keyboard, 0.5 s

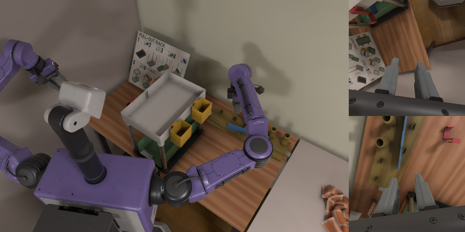R 234 964 821, 6 100 0, -10 1 -100, 30. L -482 751 785, 34 93 16, -88 37 -29, 30. Base. Camera 1186, -4 77 63, 100 5 0

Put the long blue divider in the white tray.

R> d60 f82 s2 e16 j3
